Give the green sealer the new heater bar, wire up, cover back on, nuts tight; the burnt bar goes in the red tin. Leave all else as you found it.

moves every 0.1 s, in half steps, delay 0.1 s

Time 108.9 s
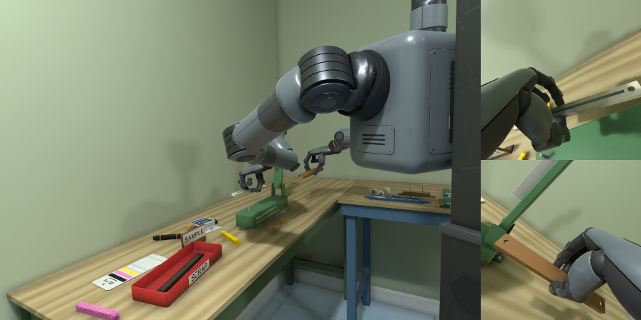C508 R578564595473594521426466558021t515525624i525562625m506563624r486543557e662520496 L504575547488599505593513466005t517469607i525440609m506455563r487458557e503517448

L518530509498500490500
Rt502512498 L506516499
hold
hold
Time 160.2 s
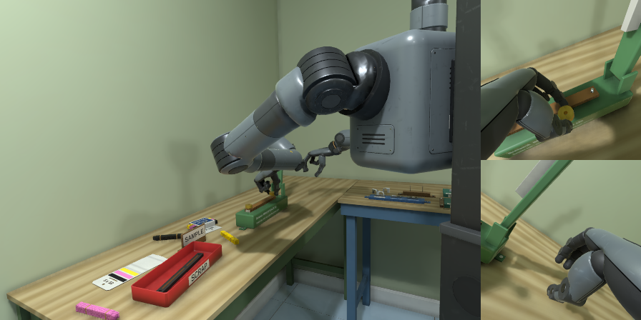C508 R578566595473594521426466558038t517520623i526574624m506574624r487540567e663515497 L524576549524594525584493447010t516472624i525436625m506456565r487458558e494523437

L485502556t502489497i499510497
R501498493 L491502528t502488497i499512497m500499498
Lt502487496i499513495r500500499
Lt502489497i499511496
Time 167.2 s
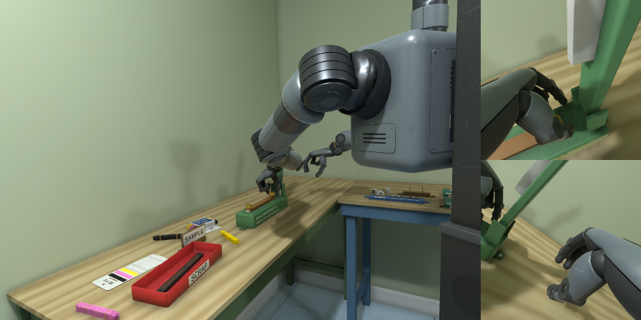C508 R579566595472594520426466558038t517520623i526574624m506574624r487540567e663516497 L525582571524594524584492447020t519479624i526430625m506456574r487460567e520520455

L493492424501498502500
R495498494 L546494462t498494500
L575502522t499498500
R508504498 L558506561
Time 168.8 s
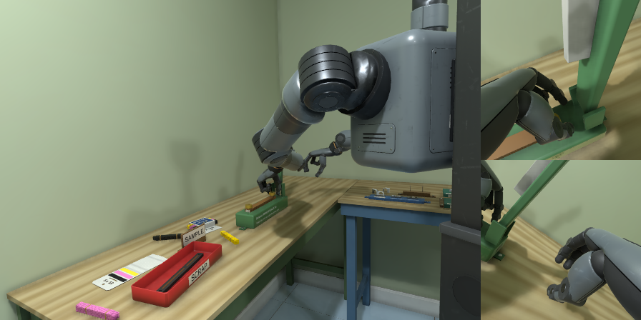C508 R579566595472594520426466558038t517520623i526574624m506574624r487540567e663515497 L528582572523594524585493447018t517477624i526430625m506456574r487460567e521520455

L474496426i500499500
R494498492 L524492444t497493499
L570498498500500500500t499498500
L570506549e590468563
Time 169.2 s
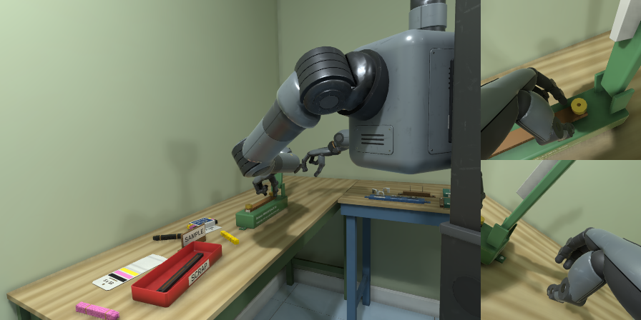C508 R577565594473594521426466558038t517520623i526574624m506574624r487540567e663516497 L525581560524594525585493448019t517478623i526429625m506456574r487460567e508526446

R508502498 L528506564498502501500i500502500e595452570
R507502497 L480504547i499507499
R506498493 L437500494i500502500
L430498447
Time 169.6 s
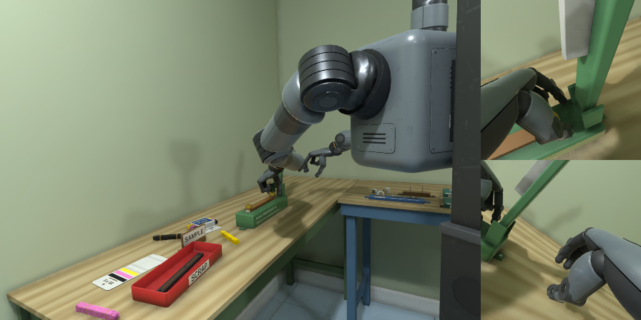C508 R579566595472594520426466558038t517520623i526574624m506574624r487540567e663516497 L527582572523594524585493447018t517478624i526430625m506456574r487460567e521520456

R495496489 L467496427502498499500
R494498492 L512492432t498492499
L562496486t500496499
L575506542t500499500
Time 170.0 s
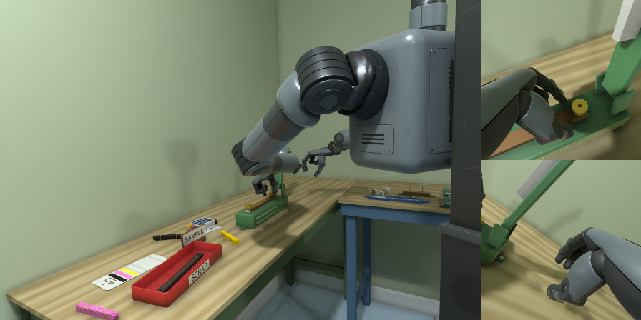C508 R577565594473594521426466558038t517520623i526574624m506574624r487540567e663516497 L524581560524594525585493448018t517478624i526430625m506456574r487460567e508526446

R508502498 L540506565498502501500e600458570
R508502498 L495508555
R508500494 L443500505
R499496489 L428498452
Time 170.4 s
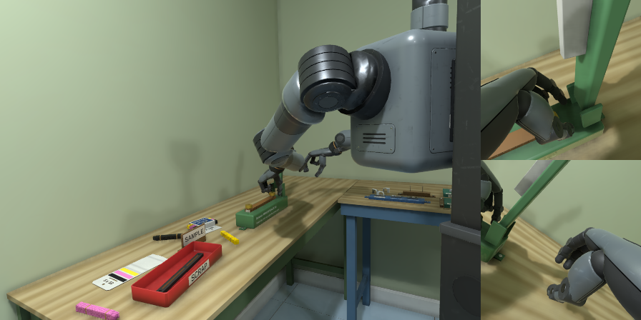C508 R579566595472594520426466558038t517520623i526574624m506574624r487540567e663516497 L528582573523594524585493447018t517478624i526429625m506456574r487460567e521521456

R493496490 L454496427
R491496491 L501492428
L554496474502500499500t499496499
L578504534500500500500
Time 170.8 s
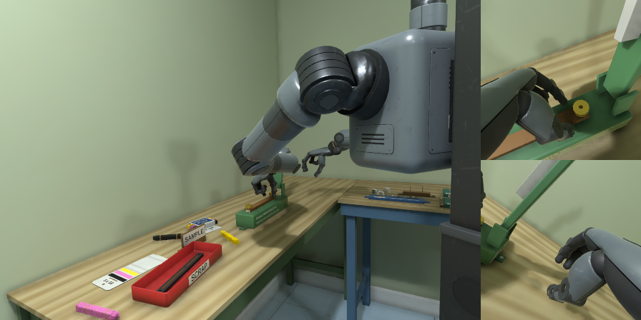C508 R578565594473594521426466558038t517520623i526574624m506574624r487540567e663516497 L522581561524594525585493447019t517479624i526429625m506456574r487460567e508526446

R511504499 L550506563
L504506560
R506500495 L450504517i500503499
L430498465
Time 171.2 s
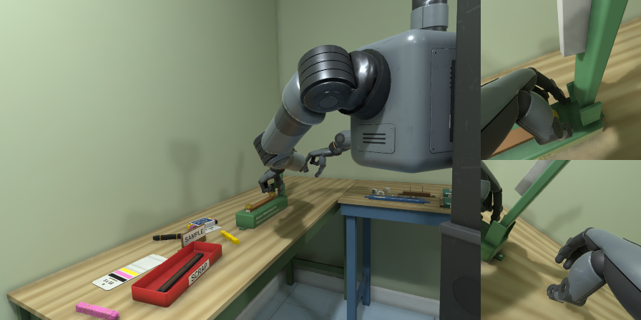C508 R579566595472594520426466558038t517520623i526574624m506574624r487540567e663516497 L528582573523594524585493447018t516477623i526429625m506456574r487460567e522522455

R495494489 L445498431t500501500
L489492426t498495499
R495498494 L542492458t499494499
L575502518t500498500e562486541
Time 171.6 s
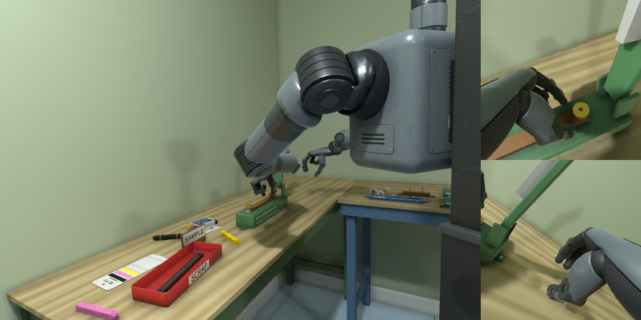C508 R578565594473594521426466558038t517520623i526574624m506574624r487540567e663516497 L523581560524594525585493447019t517479623i526430625m506456574r487460567e509527446

R508504498 L567506552e592466567
L528504544i500503500
R509500496 L487504515i499506500
L464500486
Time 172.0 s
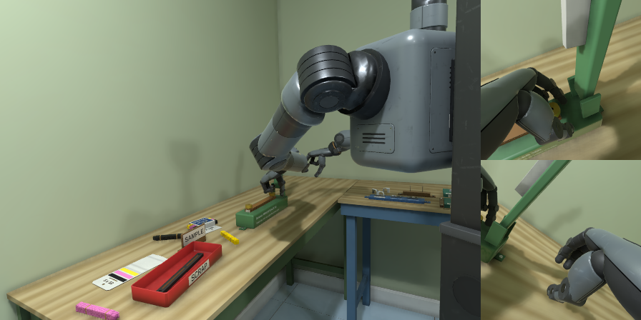C508 R579566595472594520426466558038t517520623i526574624m506574624r487540567e662516497 L530582569523594525585493448018t517477623i526429625m506456574r487460567e519524453

R495494489 L465500472
L482502480i500499500
Li500499500
hold
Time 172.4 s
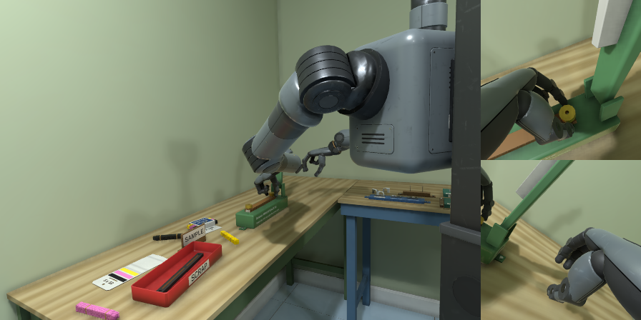C508 R578565594473594521426466558038t517520623i526574624m506574624r487540567e663516497 L525583566524594525585493447018t517477623i526430625m506456574r487460567e515525450

hold
hold
L499498494
R501500493 L497498495
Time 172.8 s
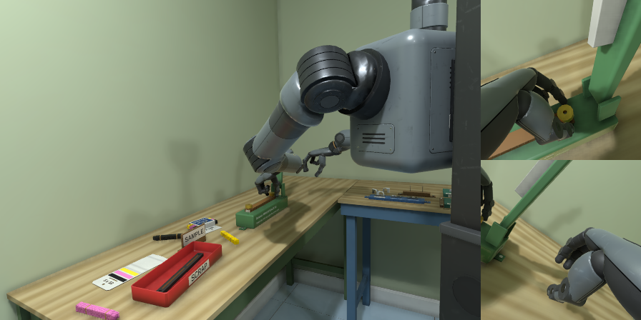C508 R578565595473594521426466558038t517520623i526574624m506574624r487540567e663516497 L525583566524594525585493447018t517477623i526429625m506456574r487460567e515525450

hold
hold
hold
hold
L507496519
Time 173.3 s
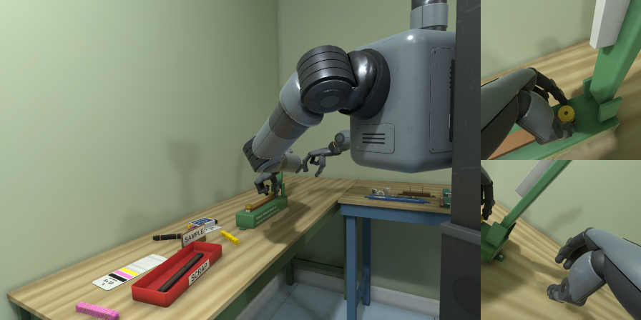C508 R578566595473594521426466558038t517520623i526574624m506574624r487540567e663516497 L525582566524594525585493447018t517477623i526429625m506456574r487460567e515525450

L509494538
L485494505
L450500455
L466500428
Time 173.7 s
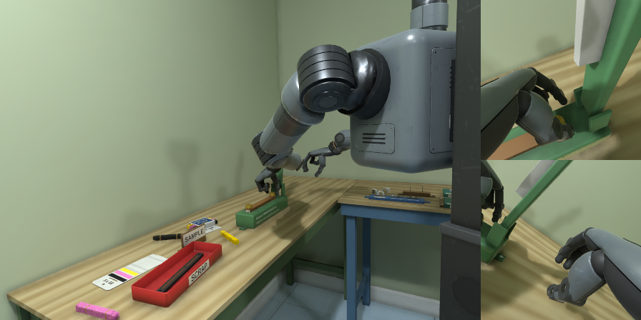C508 R578565595473594521426466558038t517520623i526574624m506574624r487540567e663516497 L526581572524594525584493447020t516480624i526429625m506456574r487460567e519522454

L509494429t498492499
R494496492 L556496478500500500500
L574504535t500499500
R511504499 L543506563
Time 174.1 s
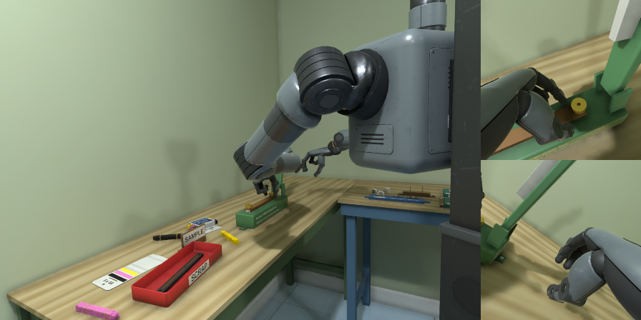C508 R577565594473594521426466558038t517520623i526574624m506574624r487540567e662516497 L525581560524594525585493448018t517477623i526429625m506456574r487460567e511528446

R511504499 L499504558i500506499
R508498494 L448502511500502500500
R499494489 L429498458i500501500
R492496488 L448498427502498499500
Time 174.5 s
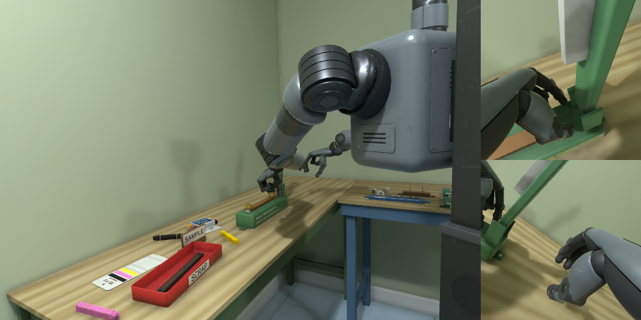C508 R579566595472594520426466558038t517520623i526574624m506574624r487540567e663516497 L527581572523594524584493447018t517478624i526430625m506456574r487460567e522522454

L493494426e452524459
R495500494 L546496462t498494499e500508496
L575502522t499499500e564484547
R508502498 L557506559498502501500
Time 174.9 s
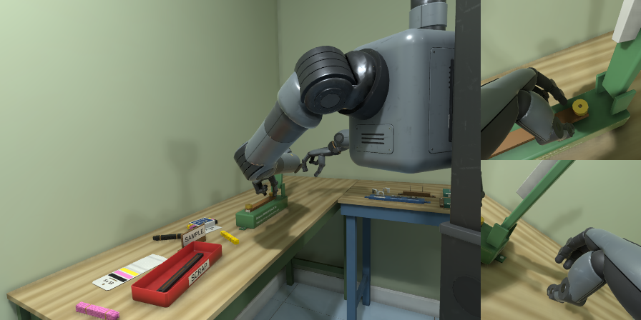C508 R578565594473594521426466558038t517520623i526574624m506574624r487540567e662516497 L523581560523594526585493448019t517478624i526430625m506456574r487460567e510528445

L513504565t501500500
R509500496 L462504527
L434500474
R495496489 L439498436
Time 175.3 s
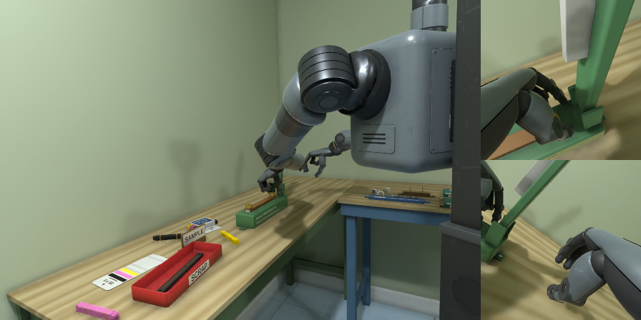C508 R579566595472594520426466558038t517520623i526574624m506574624r487540567e663516497 L527582572523594525585493447018t517477624i526429625m506456574r487460567e522523455

L480494425
R494498492 L528492447t496493499e483514479
L569500505t499498500e546488531
R505502497 L567506552
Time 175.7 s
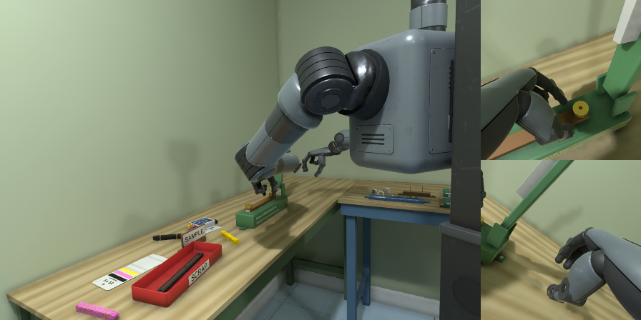C508 R577565594473594521426466558038t517520623i526574624m506574624r487540567e663516497 L523581560524594525585493447019t517478624i526430625m506456574r487460567e510529445

R511504499 L526504565
R511502499 L482504546
L444502494
L433498448
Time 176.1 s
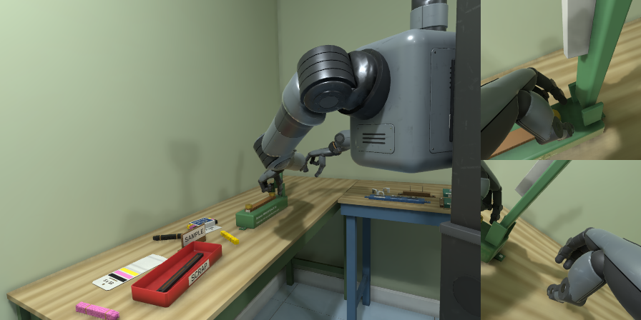C508 R579566595472594520426466558038t517520623i526574624m506574624r487540567e663516497 L528582572523594524585493447018t517477624i526429625m506456574r487460567e523523455

R492496488 L463496427
R493498490 L504494429e461522465
R492500493 L557496480500500500500e520500510
R503502496 L577504536e579474555
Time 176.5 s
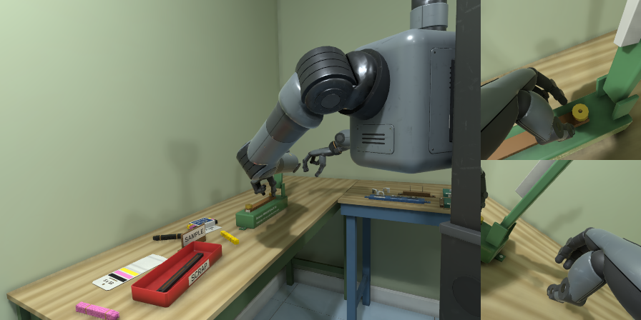C508 R578565594473594521426466558038t517520623i526574624m506574624r487540567e663516497 L522581560523594525585493447019t517479624i526430625m506456574r487460567e510529445

R511502499 L553504555
L515502537499504498500
R508498494 L475502503
L465502477
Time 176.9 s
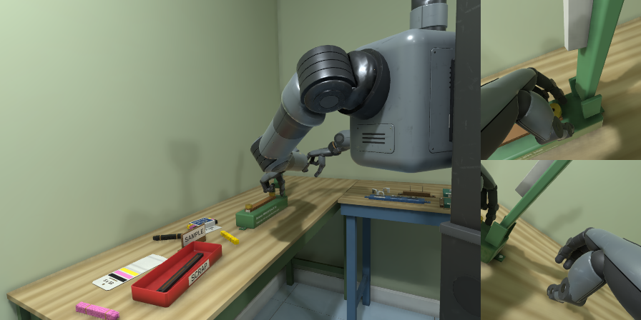C508 R578566595472594520426466558038t517520623i526574624m506574624r487540567e663516497 L531582569523594524585493448019t517478624i526429625m506456574r487460567e520524453

R495496489 L472502474
L488502484
hold
hold
